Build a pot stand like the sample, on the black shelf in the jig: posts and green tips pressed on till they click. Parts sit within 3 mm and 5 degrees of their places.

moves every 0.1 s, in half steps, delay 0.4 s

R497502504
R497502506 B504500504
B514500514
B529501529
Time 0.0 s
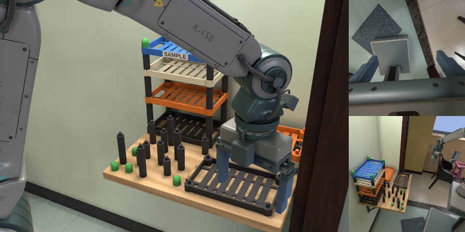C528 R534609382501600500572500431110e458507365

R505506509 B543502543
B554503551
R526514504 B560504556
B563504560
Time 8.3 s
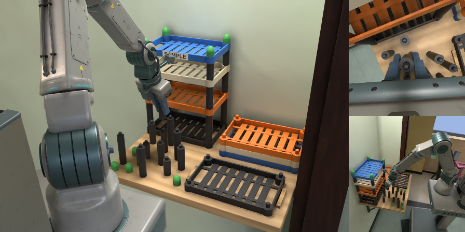C528 R487642524524594524569501427022e440528465

R476576508500524500500
R487566506500514500500
R493548505500506500500
R499528504
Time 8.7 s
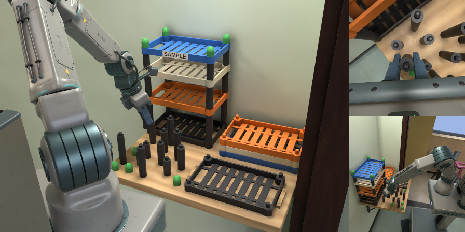C528 R476652526530594517550500413022e427537470

R502512502
hold
hold
R501512504
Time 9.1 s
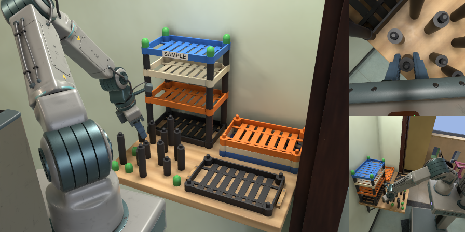C528 R472665526532594513539500408022e422548476

R501522504500500502500
R501528504
R501526504
R501516504
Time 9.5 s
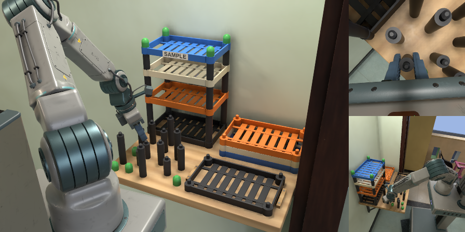C528 R472666526532594514539500408022e422548477

R501508504500500500513
hold
hold
hold
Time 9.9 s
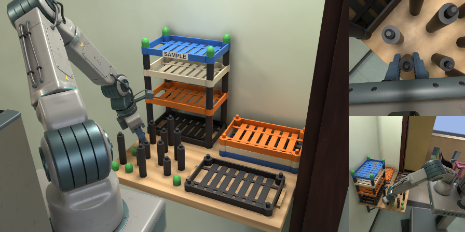C528 R472671526531594513539501408022e423551479

R500498502
R494486501
R490470500
R484454497
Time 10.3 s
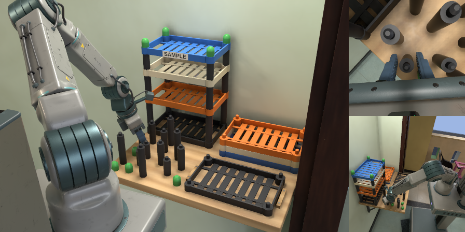C528 R472671526531594513539501408035e423551479

R481442495500498502500
R476438486494494511500e492418426
R473436477491490519500e516406424
R468438458486486526500
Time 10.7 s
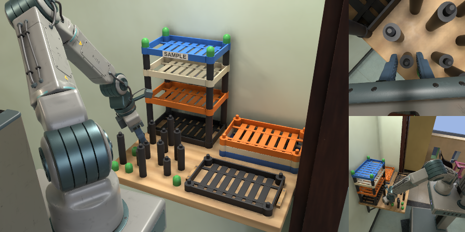C528 R471668526531594514539501408035e422549477

R465440442483484528500
R468452432483484528500
R474468433486486524500
R484490449489490517500
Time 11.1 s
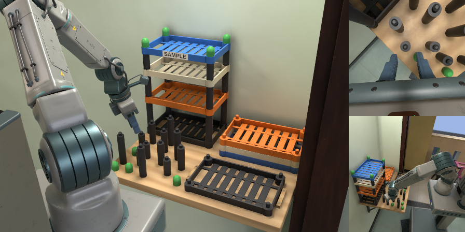C528 R466654522523597512542501409035e423538469

R489506466
R494510485
hold
hold
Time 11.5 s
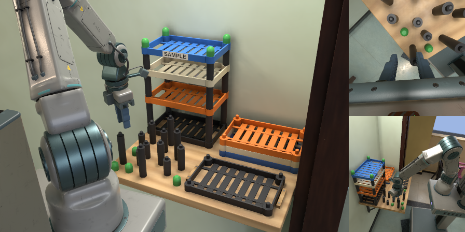C528 R459644508503600503552501415035e434524458

hold
R499518508
R497534508
R497552508
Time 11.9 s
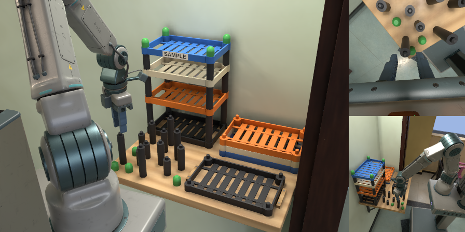C528 R458644503500600500554500416035e436522457

R499560504
R501554504500500502500
R501542504
R501526504500500500500
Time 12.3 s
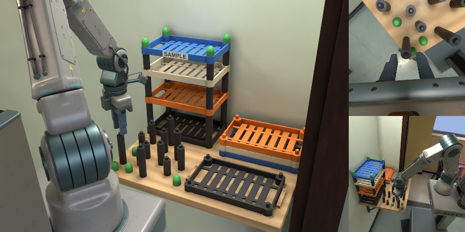C528 R457647504500600500554500416035e435524459

hold
hold
R502502502500500500465
R502504502
